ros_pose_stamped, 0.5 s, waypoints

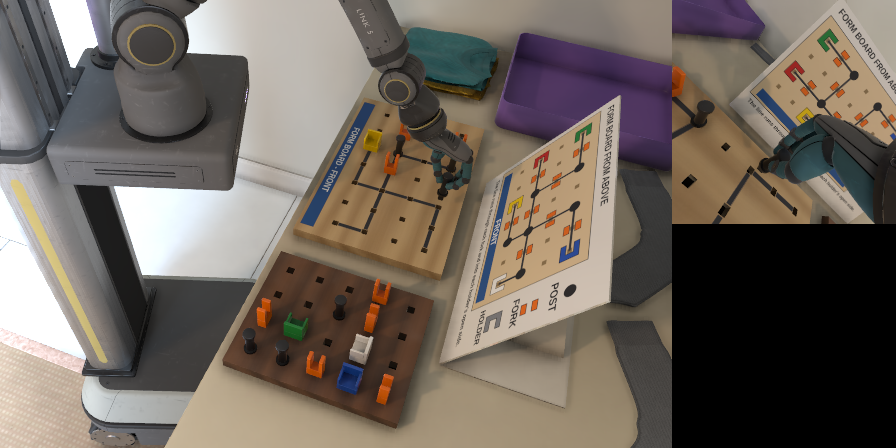R 541 -27 853, 0 0 -100, 94 -33 0, 7, tips 13 29 104, 17 50 105, 3 47 105. Base. Camera 304 -762 1573, 4 65 -76, 100 0 6
pose: {position: {x: 0.5412, y: -0.0267, z: 0.8530}, orientation: {x: 0.817, y: 0.577, z: -0.001, w: 0.002}}
gripper: {position: 0.0067}
thumb: {thumb_x: 0.0125, thumb_y: 0.0291, thumb_z: 0.1043}
index: {index_x: 0.0173, index_y: 0.0496, index_z: 0.1051}
middle: {middle_x: 0.0031, middle_y: 0.0472, middle_z: 0.1047}
base: {forward: 0.0000, left: 0.0000, turn_left: 0.000}

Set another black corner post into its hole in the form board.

pose: {position: {x: 0.5409, y: -0.0267, z: 0.8368}, orientation: {x: 0.817, y: 0.576, z: 0.000, w: 0.002}}
gripper: {position: 0.0000}
thumb: {thumb_x: 0.0128, thumb_y: 0.0344, thumb_z: 0.1026}
index: {index_x: 0.0178, index_y: 0.0465, index_z: 0.1039}
middle: {middle_x: 0.0033, middle_y: 0.0454, middle_z: 0.1039}
base: {forward: 0.0005, left: 0.0001, turn_left: 0.000}
